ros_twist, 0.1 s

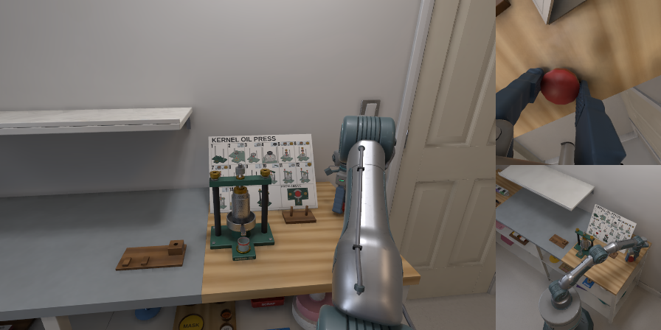R 681 -282 15, 0 0 -100, 71 -70 0, 56. Base. Camera -180 167 515, 93 -8 -35, -9 -100 -1

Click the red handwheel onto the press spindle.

twist: {linear: {x: -0.015, y: 0.033, z: 0.104}, angular: {x: 0.00, y: 0.00, z: 0.00}}
gripper: {position: 0.046}
cmd_vel: {linear: {x: 0.000, y: 0.000}, angular: {z: 0.00}}
